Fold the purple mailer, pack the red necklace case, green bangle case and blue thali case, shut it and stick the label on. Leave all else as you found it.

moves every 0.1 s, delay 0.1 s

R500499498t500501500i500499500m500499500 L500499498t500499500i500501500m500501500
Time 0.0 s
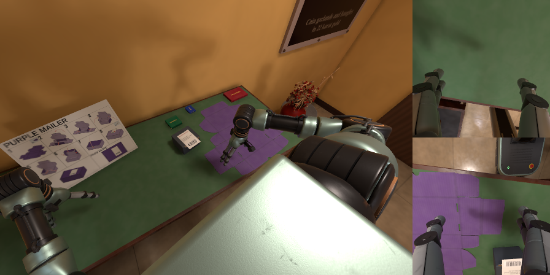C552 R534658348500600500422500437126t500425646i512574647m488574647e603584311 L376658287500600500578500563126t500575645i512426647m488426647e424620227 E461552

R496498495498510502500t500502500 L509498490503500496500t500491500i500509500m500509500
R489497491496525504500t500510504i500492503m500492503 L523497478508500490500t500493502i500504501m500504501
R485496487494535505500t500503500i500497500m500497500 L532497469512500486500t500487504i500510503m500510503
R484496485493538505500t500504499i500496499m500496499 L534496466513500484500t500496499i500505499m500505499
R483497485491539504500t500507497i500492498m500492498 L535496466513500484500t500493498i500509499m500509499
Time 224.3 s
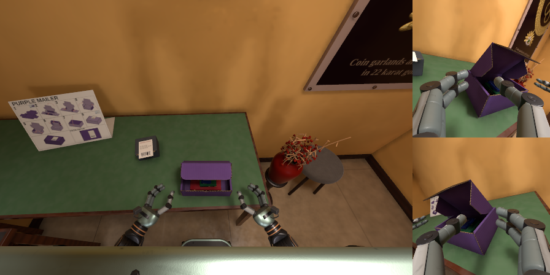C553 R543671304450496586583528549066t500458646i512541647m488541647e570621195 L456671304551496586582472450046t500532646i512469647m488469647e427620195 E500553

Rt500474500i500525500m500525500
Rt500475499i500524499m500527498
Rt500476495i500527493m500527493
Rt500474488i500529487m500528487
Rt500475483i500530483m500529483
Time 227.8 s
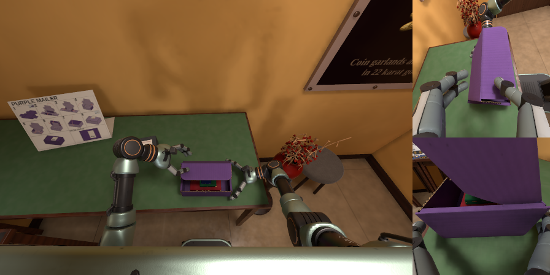C553 R527694327409542500500500600126t500401628i512599631m488599631e571625260 L480643324568571518499526403046t500532646i512469647m488469647e439631240 E500553

hold
R499498499
R499498499 L499499499
hold
R500499499
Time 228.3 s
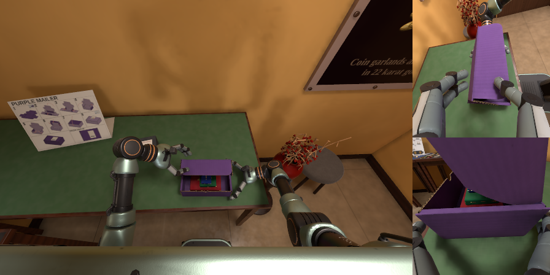C553 R527693327409542500500500600126t500401628i512599631m488599631e571626260 L479643324568571518499526403046t500532646i512469647m488469647e438631240 E500553

Rt500501501i500499500m500499500
Rt500509508i500490506m500490506
Rt500511510i500488508m500488508
Rt500511509i500501500m500488508
Rt500505504
Rt500503502i500500499m500497502
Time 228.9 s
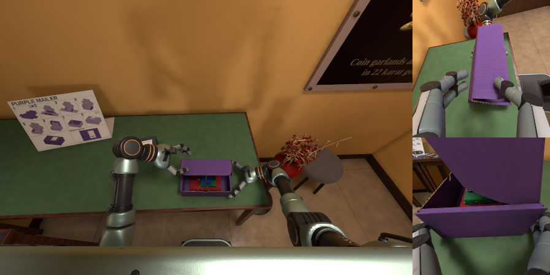C553 R527693327409542500500500600126t500410636i512595634m488589637e571625260 L479643324568571518499526403046t500532646i512469647m488469647e438631240 E500553

Rt500508504i500494503m500492504
Rt500514507i500489506m500487506
Rt500517508i500490506m500484507
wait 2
Ri500493504m500485507 L499505498502500500500
L498511496505500500500
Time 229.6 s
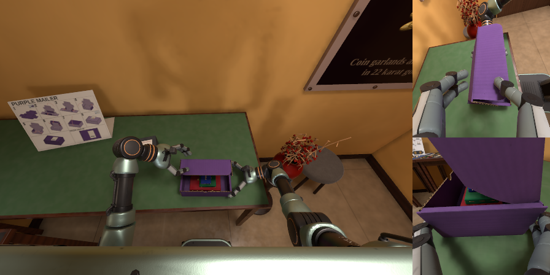C553 R527693327409542500500500600126t500412637i512592635m488588638e571626260 L479643324568570519499527404046t500532646i512469647m488469647e438631239 E500553

L498515492510500500500
L499517489514500500500
L500519487515500500500t500501500
L500522487514500500500
Rt500514507m500483508 L499526486513500500500t500502500m500507500
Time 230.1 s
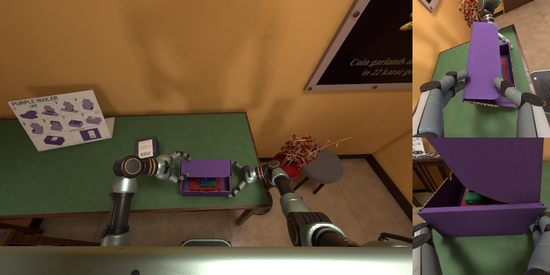C553 R527693327409542500500500600126t500413637i512592635m488588637e571626261 L479650321569564534499547412049t500531645i512469647m488461647e437631226 E500553

L499527486513500500500t500497499i500503499m500507499
L499527486511500501500t500491498i500508498m500516498
L500530488509500501500t500482495i500516496m500529497
L500531489508500500500t500476491i500523494m500542496
L499532489507500500500i500518496m500547497
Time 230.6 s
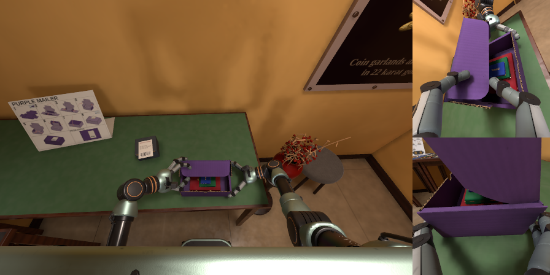C553 R527693327409542500500500600126t500412637i512591635m488588638e570625261 L479661318569551551500571429038t500515641i512480643m488439645e437627209 E500553

L498530487503500501500t500492497i500508499m500545498
L499518494502500500500t500524507i500475507m500512500
L500517496501500500500t500530508i500468509m500511500
L501517497t500531507i500464508m500513500
Rm500482508 L501515498500499500500t500511502i500463506m500519499
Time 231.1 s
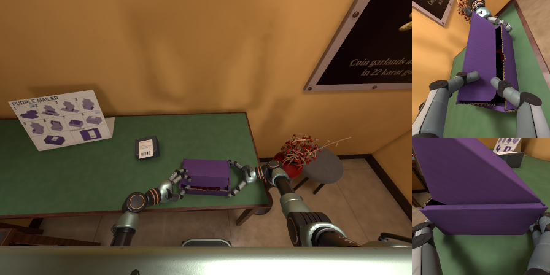C553 R527693328409542501501500600126t500414638i512592635m488588638e571626261 L478671313569549554499575434042t500531645i512487642m488456647e437626205 E500553

L502512498t500498500i500463505m500523498
L502507499499500500500i500462504m500527497
Rt500511505m500481509 Lt500495499i500463503m500529496
Li500462503m500533495
Li500460502m500535493
Lt500499500i500458502m500538492
Li500456502m500540491
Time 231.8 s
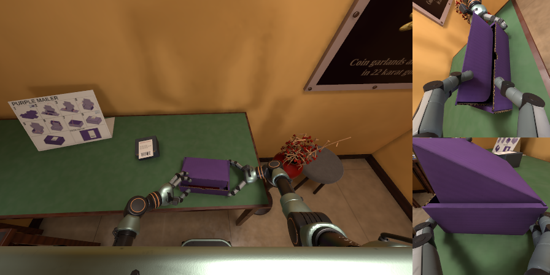C553 R527693328409542502502500600126t500414639i512592635m488588638e571625261 L478675312569548554499575434049t500533645i512479644m488454648e437626204 E500553

Li500454501m500543489
Rt500510504m500479509 Li500453501m500545488
Li500452500m500547486
Lm500549485
Li500450499m500551484
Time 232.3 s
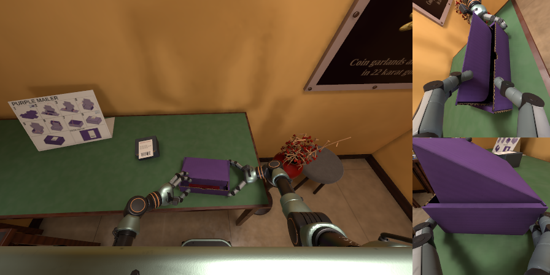C553 R528693328409543502502500600126t500414638i512592635m488588638e571626261 L478675312569548554498576435048t500532645i512478644m488454648e437626204 E500553

Li500449498m500552483
Li500448498m500552483
Li500447497
hold
hold
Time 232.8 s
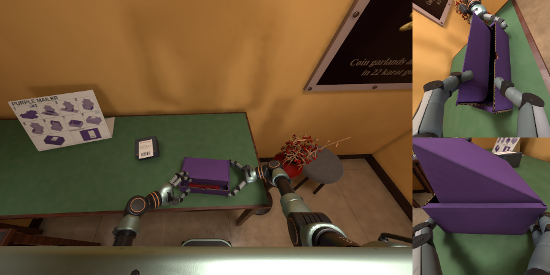C553 R527693328409542502502500600126t500414638i512591635m488588638e571626260 L478674312569548554498576435048t500532645i512479644m488455648e437626204 E500553

hold
hold
hold
Rt500509505m500478510
hold
hold
hold
hold
hold
hold
hold
hold
hold
hold
Rt500508504m500478509
hold
hold
hold
hold
hold
hold
hold
hold
hold
Rm500477510
hold
hold
hold
hold
hold
hold
hold
hold
hold
hold
hold
hold
hold
Rm500476510
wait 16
L502502498
L502502494
L502503494
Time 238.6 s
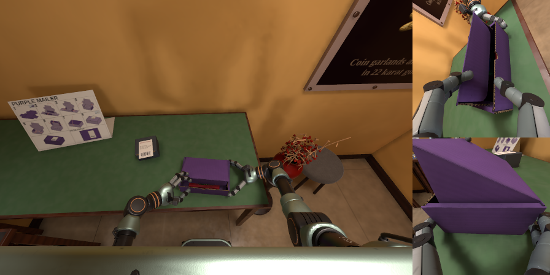C553 R528693328410543502502500600126t500413638i512591636m488587639e571626260 L478675312569548554498576435048t500532645i512478644m488455648e437625203 E500553

L501504497
L501506498
Rt500518508i500488506m500492504 L501506499i500501500m500521490
Rt500511505i500492505m500503500 Li500531503m500507497
Rt500508504i500496503 Li500534503m500495504
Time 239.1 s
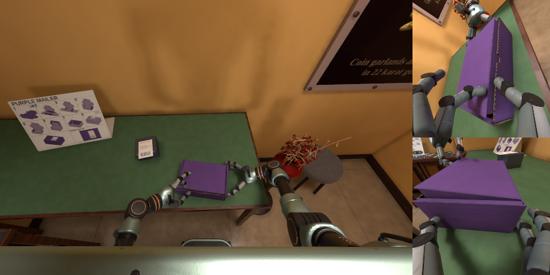C553 R527693327409542500501500600126t500422643i512584640m488567648e571626260 L479677310569549554499575434047t500532645i512432643m488503633e437625203 E500553

Rt500499500m500507497 Li500524501m500490507
Rt500491496i500503500m500511495 Lt500501501i500512500m500484508
Rt500488494i500503499m500511495 Lm500477509
Rt500489494 Lm500477507
Rt500496498 Lm500482505
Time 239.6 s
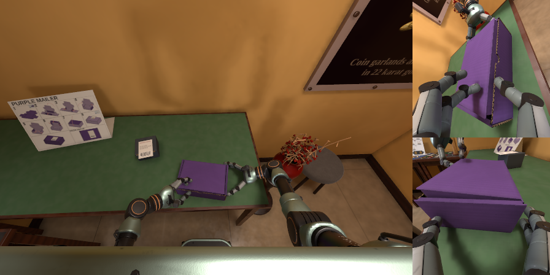C553 R527693327409542500500500600126t500419642i512582642m488579643e571625261 L479677310569549554499574433037t500532646i512468647m488488642e438625203 E500553

Rt500501501 Lm500489502
Rt500502501 Lt500500499
Rt500502501 Lm500497500
L499501497498503500500t500502500i500499500m500497500
L497503495494506500500
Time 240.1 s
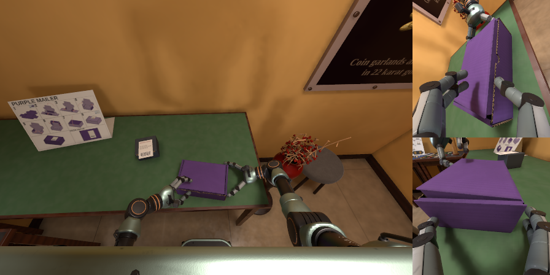C553 R527693327409542500500500600126t500417641i512582642m488582642e571625260 L479677310569549553499574433046t500532645i512468647m488469647e437625203 E500553

L496504494492508500500t500503500i500497500m500496500
L496505493492509501500t500501500i500498500m500498500
L497506493490506501500t500503500i500497500m500497500
L498508494486503502500
L499508496486501502500i500498500m500498500
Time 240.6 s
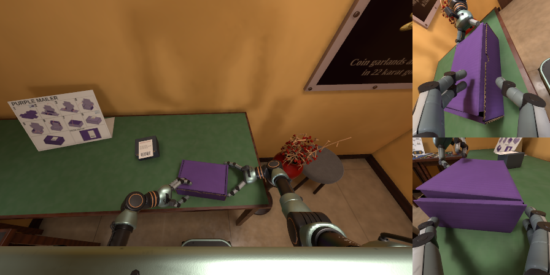C553 R527693327409542500500500600126t500417641i512582642m488582642e571625260 L477681307574557536489562422053t500536646i512466647m488466647e433627209 E500553

R500499499 L500508497488500502500
L500506498493500501500
L500503499
Lm500502500
hold
